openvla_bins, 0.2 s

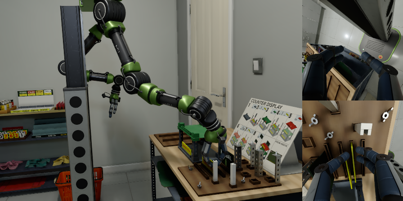R 256 251 1056, -2 99 13, -98 1 -19, 14, tips 0 -16 145, 12 15 147, -12 15 147. L -256 83 1687, -6 83 -56, -36 50 79, 40, tips 0 29 146, 12 -28 146, -12 -28 147. Base. Camera 474, -3 -99 -14

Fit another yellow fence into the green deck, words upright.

128 136 129 128 128 128 12 128 132 127 128 124 128 128 124 128 128 128 128 128 128 128 82 128 128 128 128 128 128 128 128 128 128 128 128
